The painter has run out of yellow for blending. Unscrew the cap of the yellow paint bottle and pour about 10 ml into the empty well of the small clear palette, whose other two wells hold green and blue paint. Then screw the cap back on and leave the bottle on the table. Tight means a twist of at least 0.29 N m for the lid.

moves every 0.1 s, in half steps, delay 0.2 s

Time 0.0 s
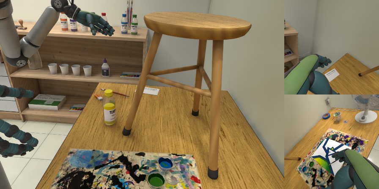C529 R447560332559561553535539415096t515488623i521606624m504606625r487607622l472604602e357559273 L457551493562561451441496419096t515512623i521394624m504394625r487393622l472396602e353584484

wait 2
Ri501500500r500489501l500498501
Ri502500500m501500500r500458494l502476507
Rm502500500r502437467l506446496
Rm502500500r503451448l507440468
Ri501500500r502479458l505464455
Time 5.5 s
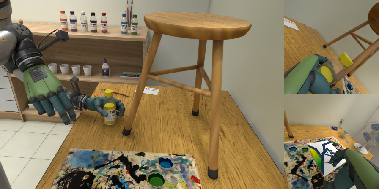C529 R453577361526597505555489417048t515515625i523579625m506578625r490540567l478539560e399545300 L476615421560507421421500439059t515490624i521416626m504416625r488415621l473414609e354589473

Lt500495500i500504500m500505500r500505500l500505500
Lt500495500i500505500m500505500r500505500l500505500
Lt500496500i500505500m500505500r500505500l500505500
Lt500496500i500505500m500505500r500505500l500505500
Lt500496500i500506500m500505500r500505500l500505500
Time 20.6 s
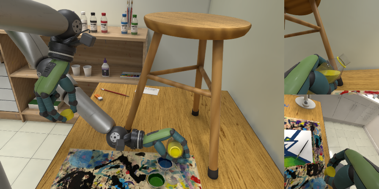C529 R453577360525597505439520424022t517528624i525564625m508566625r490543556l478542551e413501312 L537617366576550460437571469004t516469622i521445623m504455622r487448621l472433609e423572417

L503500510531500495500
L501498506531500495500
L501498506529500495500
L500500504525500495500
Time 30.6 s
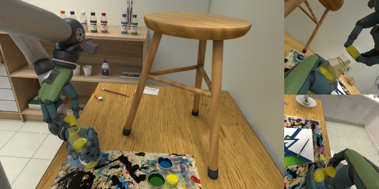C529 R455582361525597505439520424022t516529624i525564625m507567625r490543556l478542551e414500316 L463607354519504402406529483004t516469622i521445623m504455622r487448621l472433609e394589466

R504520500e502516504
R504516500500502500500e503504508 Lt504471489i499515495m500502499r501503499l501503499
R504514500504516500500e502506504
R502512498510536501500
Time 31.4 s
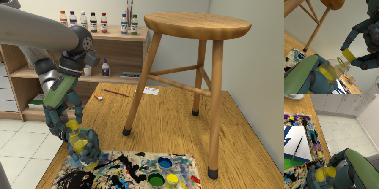C529 R456586361525597504421523444022t512529624i525563625m507568625r490543556l478542551e414507314 L463608355518504402405528484005t514469622i522445624m504455622r488448621l472434609e395589466

R502510498528600505500
R502512498528600505500
R502510500528602505500
R502510500528602505500 Lt507471489l500502500
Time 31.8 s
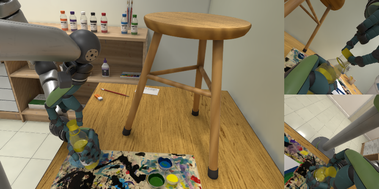C529 R456586361525597504404524514022t512529624i525563625m507568625r490543556l478542551e410514304 L463608355518503402405528484004t514469622i521445624m504455622r487447621l472433609e395589466

R502510500526600503500t511540480i495480491
R502510500526600503500e444514427
R504510502528602503500e445506434 Lt503471489l501502500
R506508501528598503500t504541480m499482493
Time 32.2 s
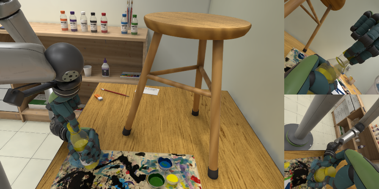C529 R456586360525597504439513578022t515528624i525563625m507567624r490543556l478542551e400519288 L464608355518502402405528484004t516469622i521445624m504455622r487448621l472434609e395588466

R506506501522580500500
R508506503516558500500t498541480i497481493e486462482
R508506505512548499500e506436499
R508508501512546499500e517418514
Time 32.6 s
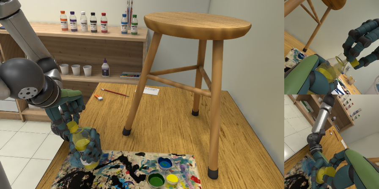C529 R455587360524597504501496600021t523528624i523563624m506563623r490543556l478542551e390517276 L464608355517502401405527484004t517468622i521444624m504455622r487448620l472435609e396588466

R503506510514538502500e534392540
R500506514512526503500e548372574
R506506501506522501500e546380590
R509508489502524498500e534414576
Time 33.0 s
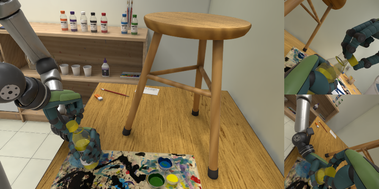C529 R455587362525597505531487594021t519527624i524562624m506563623r490543556l478542551e393500278 L464608355517503401405526485004t516468622i521444624m504455622r487448620l472435609e396588466

R505502492504522500500m500482491e519452550
R504500498504520500500e511472531
R504500498504518500500t501540482i497479492m499481491e508486519
R502502498504518500500e505494511
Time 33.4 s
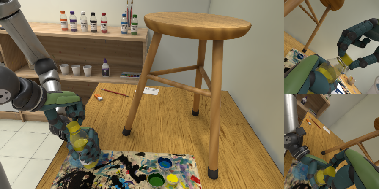C529 R455587361525597505546483587021t520528624i523564625m506565625r490543556l478542551e400481293 L463607354518503402406528484004t516468622i521445624m504455622r488448620l472434609e394589466

R502502500504518500500e504500504
R504502500504518498500e502502502
R504500498504518498500e502502502
R502502498506524501500t499539481i498479491e504502504
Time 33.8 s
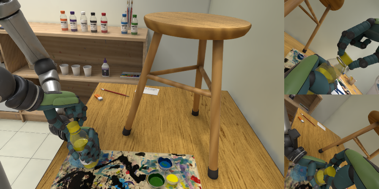C529 R455588361525597505557481580021t520528624i523564625m504564624r490543556l478542551e401479296 L464607354518504402406528484004t516468622i521444624m504455622r488448620l472434609e394589466

R504500500514550502500e507508507
R504500502522578502500e508530497
R504502500524594505500e509566477
R502502496526598505500e504606460 Lt504471489l499502500
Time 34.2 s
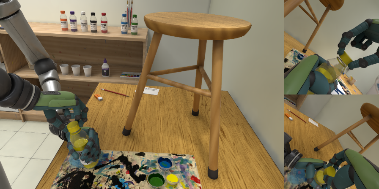C529 R456587361525597505573477564021t520528624i525563625m504564624r490543556l478542551e402480297 L464607354518504402406528483004t516468622i521444624m504455622r488448620l472434609e394589466

R503502494526600505500t499540481i496481492e505624470
R501502494525602507500
R502502498525600507500e521596528 Ll500503500
R502502498526600505500e520598536
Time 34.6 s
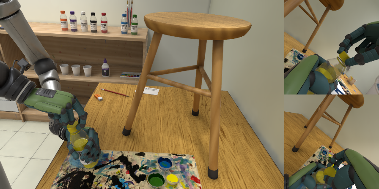C529 R456587361526596505597474497021t519528624i525562625m504564624r490543556l478542551e403498291 L463607354518504402406528484004t516469622i521444624m504455622r488448620l472435609e394589466

R500502496522592504500m502481490e516582540
R500502498520580504500e515560542
R500502500516562504500e510540533
R500502498512546503500
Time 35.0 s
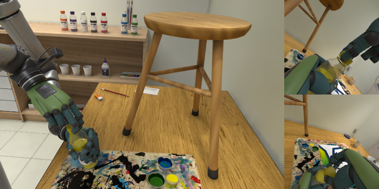C529 R456587361526597505571485431021t518528624i524563625m505565624r490543556l478542551e407517298 L463607354518504402406529483004t516469622i521445624m504455622r488449620l472435609e394589465

R500502498506526503500t505539482m497478490
hold
Li499515495l501503499
hold
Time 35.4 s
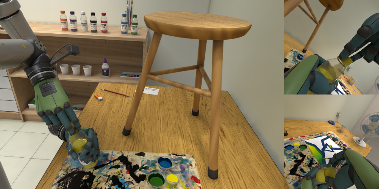C529 R456587361525597505544493410022t515528624i525562624m507566625r490543556l478542551e408523303 L463607354519504402406529483004t516469622i521445624m504455621r488449620l472435609e394589465

R500502500500502500500
R500502500504514500500t504540481 Li497516494l500501500
R500502498508528501500
R500502498510532501500
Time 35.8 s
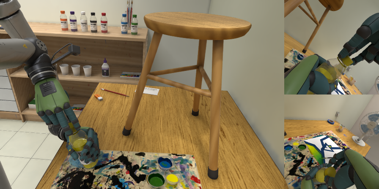C529 R456587361525597504543493410021t517528624i524562624m503565624r490543556l478542551e408524303 L463607354519504402406529483004t516469622i523444624m504455621r488449620l472436609e394589465

R500502498508528501500
R500502500504518500500
hold
hold
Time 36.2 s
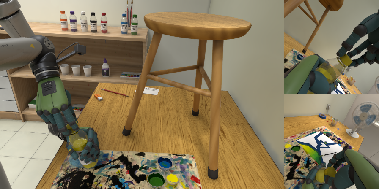C529 R456587361526597505524498403021t519528624i524562624m503564624r490543556l478542551e408528305 L463607354519504402406529483004t516469622i520444624m504455621r488449620l472435609e394589465

hold
Rt501524492i498489496m501488495
Rt500502500i500499500m500499500
Rt500499500i500501500m500501500
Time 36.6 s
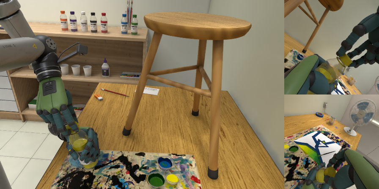C529 R456587361526597504521499402021t519528624i524562624m503564624r490543556l478542551e409528306 L463607354519503402406529483004t516469622i520444624m504455621r488449620l472435609e394589465

Rt500499500i500501500m500502500
Rt500500499i500502500m500502500
Rt500499499i500502500m500502500
Rt499493499i500509500m500508500r500499502l500499501
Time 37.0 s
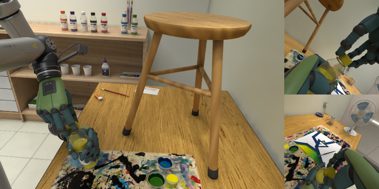C529 R456587361526597504521499402026t519525625i525564625m503566624r490543556l478542551e408528306 L463607354519503402406529483004t516469622i520444624m504455621r488449620l472435609e394589465

Rt497491500i499510500m502509500r500498506l501498505
Rt497494501m502506501r500499504l501497505
Rt498499501m502502501r500497504l500499504
R498494500t499501500m501501500r500498504l500500503e502490498
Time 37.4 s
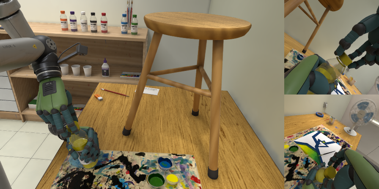C529 R456588361526597504521499402039t518519624i524572625m504573624r490542558l478541553e408528306 L463607354519503402406529483004t516469622i520444624m504455621r488449620l472435609e394589465

R496486500m501501500
R494476499t499499500i500502501m501502500
R490464499r500500502l501500501
R490460497t500498500i500502500m500502500
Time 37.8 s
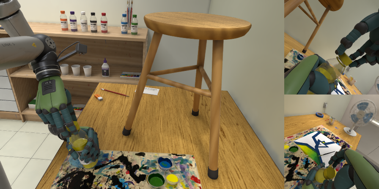C529 R456586361526596504521499402043t516518624i524575625m506576625r490540564l478540558e409527306 L463607354519504402406529483004t516469622i520444624m504455621r488449620l472435609e394589465

R492468497r500501501 Lt505471489m501500500l500501500
R494480499498492502500t500499500r500501501l500499501
R498492500494474499500
R500498500486450496500e495462475
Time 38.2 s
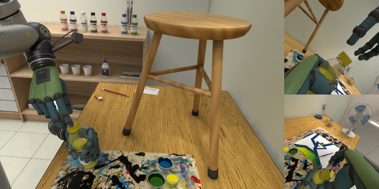C529 R454579361526596505521499402047t515516624i524578625m506578625r490540565l479540559e409524304 L463607354519504402406529483004t516469622i520444624m504455622r488449620l472435609e394589466

R500500500480422496500e488446460
R500498502474404495500e478440447 Lt502471489m500502499l501502500
R500498500472396495500e469438438
R500498500474396495500e461440435
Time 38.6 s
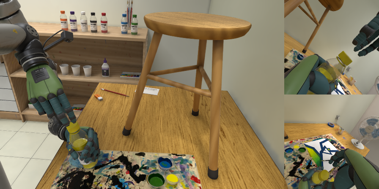C529 R454578361525597505554490416048t515515624i524578625m506578625r490540566l478539559e407517299 L463607354519504402406529483004t517469622i520444624m505455622r488449620l471435609e394589466

R500498500474396495500e455440435
R500500502475396493500e452442442
R500500502473394493500e453440453
R500500500472394495500e461436468
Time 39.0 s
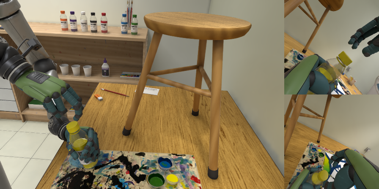C529 R454578361525597504595476480048t515515624i524578625m506578625r490540566l478539559e400504286 L463607354519504402406529483004t516469622i520444624m505456621r488449620l472435609e394589466

R500498500474398495500e477428491
R502498500476396495500e492422517
R502498502474394495500e509422541
R502500500474396495500e522436559
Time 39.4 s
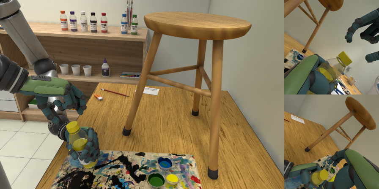C529 R453578361526597504579477556048t515515624i524578625m506578625r490540566l478539559e392490280 L463607354519504402406529483004t516469622i520444624m505456621r488449620l472435609e394589466

R502500500474398495500
R500500498474406495500
R500498500478420496500e528500541
R500500500484438498500e520516518
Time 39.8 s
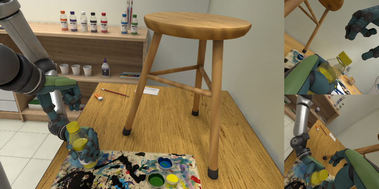C529 R453578361526596505515491598048t515515624i524578625m506578625r490540566l478539559e396476291 L463607354519504402406529483004t516469622i520444624m505456621r488449620l472435609e394589465

R500502500490458501500e513522508
R500502500494476499500e508516503
R500500502496490500500e504508500
hold
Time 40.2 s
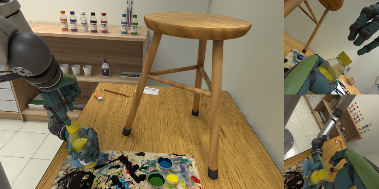C529 R453578360525597505467504594048t515515624i524578625m506578625r490540566l478539559e401478296 L463607354519504402406529483004t516469622i520444624m505456621r488449620l472435609e394589465

hold
hold
R500510498t500501500i500499500m500499500
R502522498t500503500i500497500m500497500e505522492 L502500500502500498500
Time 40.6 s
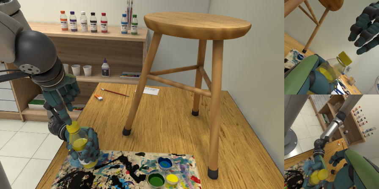C529 R453578361525597504463506593048t515515624i524578625m506578625r490540566l478539559e401479296 L463607354519504402406529483004t516469622i520444624m505456621r488449620l472435609e394589466

R504532498t500505500i500498500m500498500e507538489 L504500500502500496500
R508536501t501513498i499494499m500494498r500500497l501501498e507544489 L502500502502500496500
R506532501t500501500i500499500m500499500r500499500l501500500e507538493
R506524501t500509498i500495499m500495499r500500499l500500499e505528494 L500498500
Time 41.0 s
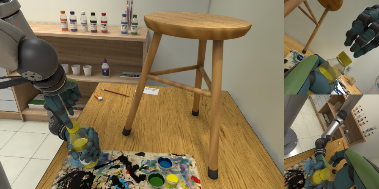C529 R454582360525597504463505593043t515518624i524576625m506576625r490540566l478539559e402483295 L464607354519504402406530483004t516469622i520444624m505456621r488449620l472435609e394589466

Rt499496501i501501501m500501501r500500501l500500501
Ri500501501l500500501
R500500500t500494501
Rt500504500i500495500m500496500 L500500500
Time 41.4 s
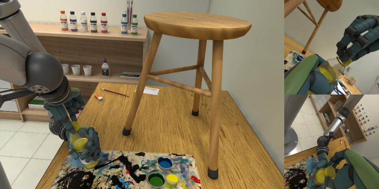C529 R455587361525597504463505593032t515525623i524572625m506572624r490540565l479539559e403490294 L464607354519504402406531483004t516469622i520444624m505456621r488449620l472435609e394589466

Ri500494500
Ri500494500m500495500
Rt500504500i500494500m500496500
Rt500504500i500494500m500496500
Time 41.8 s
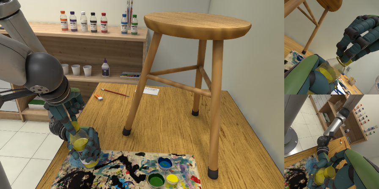C529 R455587361525597504463505593031t515524624i524570626m506570625r490540566l479539559e403490294 L464607354519504402406531483004t516469622i520444624m505456621r488449620l472435609e394589466

Rt500500499i500498500m500499500
Rt501516495i499492497m500493497r500500499l500500499
Rt503532488i498485494m499486494r500500497l500500497
Rt505541481i497479491m499481491l501500497
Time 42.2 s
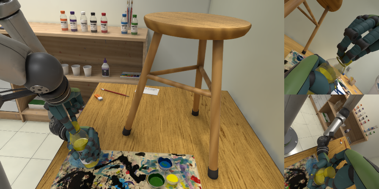C529 R455587361525597504463505593027t515525625i524566626m506568625r490540566l479539559e403490294 L464607354519504402406531483004t516469622i520444624m505456621r488449620l472435609e394589466

Rr500500497
Ri496479492m500480491r500500497l501501498
Rl501501498
Rr500500497l500500498
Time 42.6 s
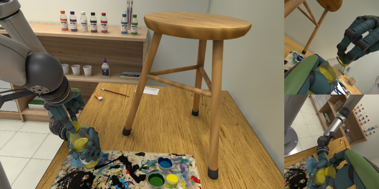C529 R455587360525597504463505593022t515529623i525564625m505567625r490540563l479539557e403490294 L464607354519504402406531483004t516469622i520444624m505456621r488449620l472435609e394589466

Rl500500498
Rr500501497l500500498
R500498502504510500500
R500498502508528501500l500501498
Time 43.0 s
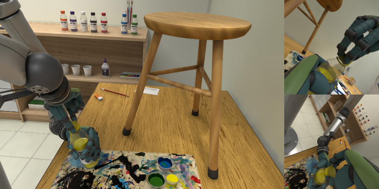C529 R455587360525597504463505593022t515529623i525564625m505567625r490540560l479540554e403490294 L464607354519504402406531484004t516469622i520444624m505456621r488449620l472435609e394589466

R498500502514554504500r499501498
R498500502522580504500
R498498502526596505500
R498498502528602505500r500502499l500501500
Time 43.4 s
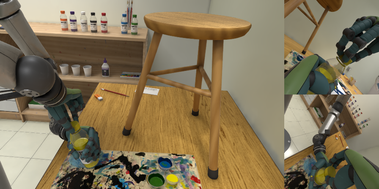C529 R455587361525597504484500599022t515529624i525564625m505567625r490541557l478541552e401489291 L464607354519504402406531484004t516469622i520444624m505456621r488449620l472436609e394589466

R500498504528604505500
R500498502528602505500
R500498502528604505500e500560482
R500500502526606505500e502590482
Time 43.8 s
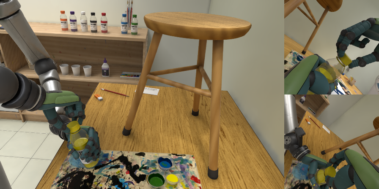C529 R455587361525597505554482582022t515529624i525564625m505567625r490543556l478542551e397488286 L464607354519504402406531484004t516469622i520444624m505456621r488449620l472436609e394589466

R500500500525606507500e515590506
R500500500527604507500e529576531
R500500502526596505500e533564544
R500500502520584504500e531554548
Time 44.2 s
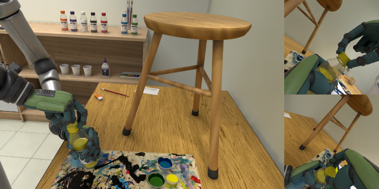C529 R455588361525597505595474516022t515529624i525564625m505567625r490543556l478542551e398503284 L463607354519505402406531484004t516469622i520444624m505456621r488449620l472436609e394589466

R500500502516570504500e525546543
R500500502512552503500e517534532
R500500502508532503500t510539482e510520521
R500500502504514502500
